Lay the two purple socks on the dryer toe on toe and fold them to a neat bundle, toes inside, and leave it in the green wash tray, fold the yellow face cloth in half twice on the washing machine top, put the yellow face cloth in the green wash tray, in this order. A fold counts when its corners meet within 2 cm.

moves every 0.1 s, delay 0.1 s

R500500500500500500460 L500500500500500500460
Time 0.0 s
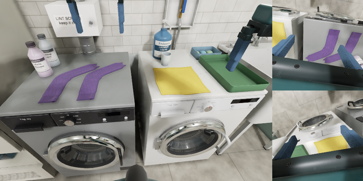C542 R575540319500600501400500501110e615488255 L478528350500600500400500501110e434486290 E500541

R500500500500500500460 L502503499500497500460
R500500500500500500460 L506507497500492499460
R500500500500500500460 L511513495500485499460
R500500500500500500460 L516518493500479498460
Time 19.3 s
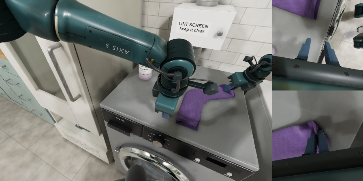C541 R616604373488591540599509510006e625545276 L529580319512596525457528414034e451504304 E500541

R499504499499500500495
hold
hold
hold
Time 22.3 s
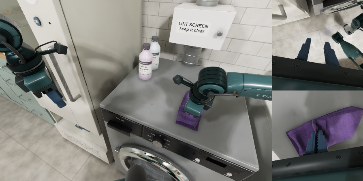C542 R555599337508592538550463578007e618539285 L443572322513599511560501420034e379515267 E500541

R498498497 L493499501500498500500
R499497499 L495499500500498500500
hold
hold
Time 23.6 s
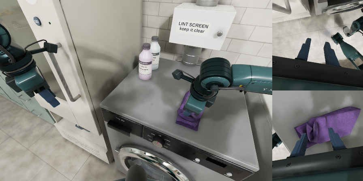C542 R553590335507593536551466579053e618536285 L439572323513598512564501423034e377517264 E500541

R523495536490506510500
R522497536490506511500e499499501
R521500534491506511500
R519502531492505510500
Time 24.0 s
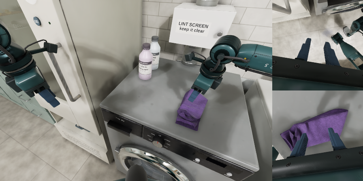C542 R563588350495598521562486577053e619536284 L439572323513598512564501423034e377517264 E500541

R518506528492505509500
R516508525493506509500
R513509520495505508500
R509507515497503506500
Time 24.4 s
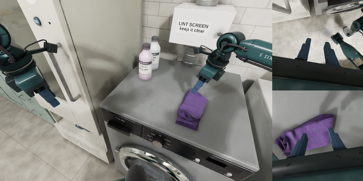C542 R571591361482598510569505572053e616538288 L439572323513598512564501423034e377517264 E500541

R504503507
R502501502500501500500
hold
hold
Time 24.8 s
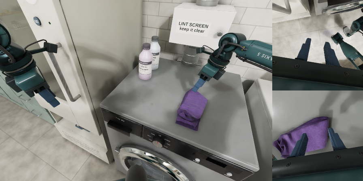C542 R572593364479597509570509571053e614540290 L439572323513598512564501423034e377517264 E500541

R500502501
R502513501
R503525501
R502528501
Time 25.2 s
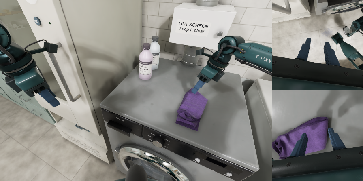C542 R573597364479597509570508571053e614541290 L439572323513598512564501423034e377517264 E500541

R500523501
R499515501
R499507500500500500491
R498504498
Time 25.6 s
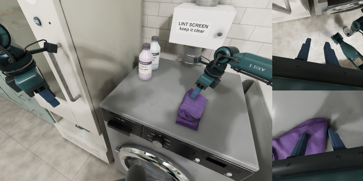C541 R573604365479597509570509571053e613544291 L439572323513598512564501423034e377517264 E500541

R497503497500500500485
R498503497
R498504497500500499490
R497504496
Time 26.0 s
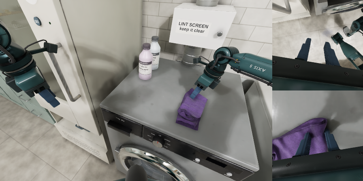C542 R572604364478597509570509571032e614544290 L439572323513598512564501423034e377517264 E500541

R498503496500500499490 L500500501
R497503496
R498504496500500500491
R498504496499500500491
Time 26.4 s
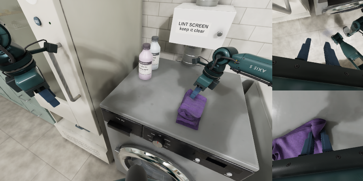C542 R570604362479597509570509571014e614544290 L439572323513598512564501423034e377517264 E500541

R499504497499500500494
R499504497499500499495
hold
hold
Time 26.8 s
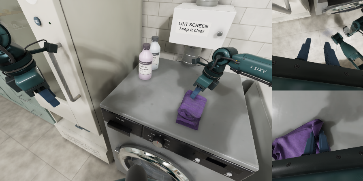C542 R570604361479597509570509571009e615544289 L439572323513598512564501423034e377517264 E500541

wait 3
R499494497500499500500
R497487492501498499500
R493477486502496496500
R490471481504494494500
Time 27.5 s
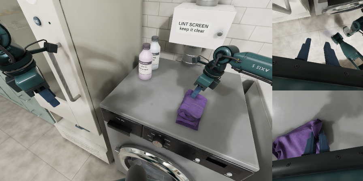C542 R569601360480597509569508572009e616543288 L439572323513598512564501423034e377517264 E500541

R489471476506492492500
R487476472507489490500
R486483470509487489500
R485491469510486488500
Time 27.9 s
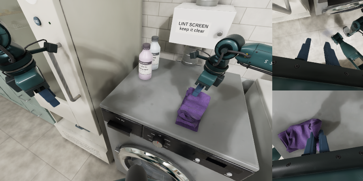C542 R565590351488598515562496578009e619537284 L439572323513598512564501423034e377517264 E500541

R485501468511486489500
R486509469512487490500
R489515473510490492500
R491518478507492494500
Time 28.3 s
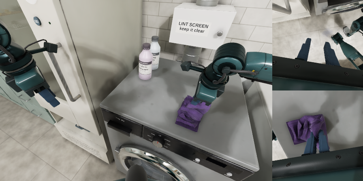C542 R558588336501595532540470587008e622536281 L439572323513598512564501423034e377517264 E500541

R492520482505494496500
R492519484505495497512e499505501
R494511488
R497503492
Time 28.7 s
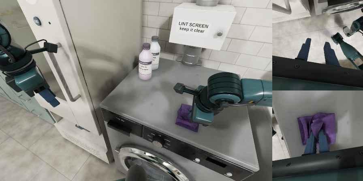C542 R554596328504591542528459587010e622539280 L439572323513598512564501423034e377517264 E500541

R499499496
R499498498
hold
hold
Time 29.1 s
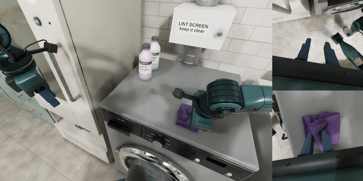C542 R553597325504590542528458586020e622539281 L439572323513598512564501423034e377517264 E500541

hold
R499495497500500500520
R498489494
R497485493
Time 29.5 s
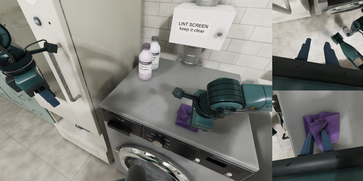C542 R552596325504591542528458587020e622539281 L439572323513598512564501423034e377517264 E500541

R496484494500499500540
R498487498498493500540
R500490504496487500540
R502493509492478500540
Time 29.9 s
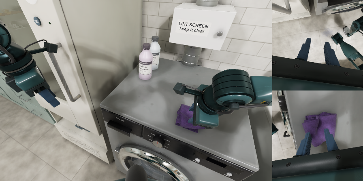C542 R551589323501591541522460589038e623536280 L439572323513598512564501423034e377517264 E500541

R503495511490470499540
R505496512489466497534
R505498511489464496540
R505499510489463495540e492495510
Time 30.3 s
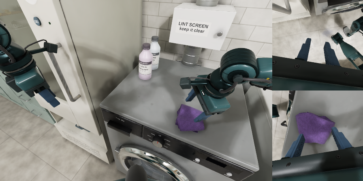C542 R553587328490596524479474594074e625535277 L439572323513598512564501423034e377517264 E500541

R506500509490464493532
R507502508492463491500
R506503508493464491500
R505504506495471492500
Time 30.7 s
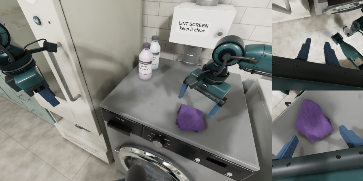C542 R556587331493600505430492571110e621533282 L439572323513598512564501423034e377517264 E500541

R504503504497479494500
R502502502499489497500
R501501501500496499500
hold
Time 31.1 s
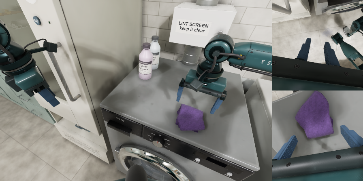C542 R557588333500600500414500551110e617533287 L439572323513598512564501423034e377517264 E500541

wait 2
R500504500
R499522498
R498538497
R499538498
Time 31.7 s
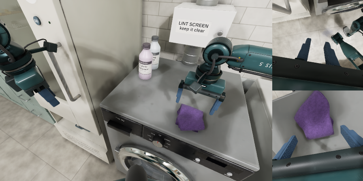C542 R557592333500600500414500550110e617535287 L439572323513598512564501423034e377517264 E500541

R499527500
R500512500
R500501500500500500460
R500497501500500500460
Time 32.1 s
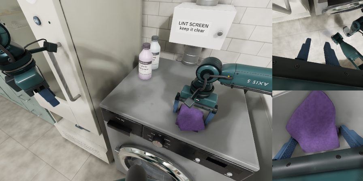C542 R557604332500600500414500550110e617540287 L439572323513598512564501423034e377517264 E500541

R500498501500500500460
R501500500500500500460
R501500500500500500490
R500501500500500500490
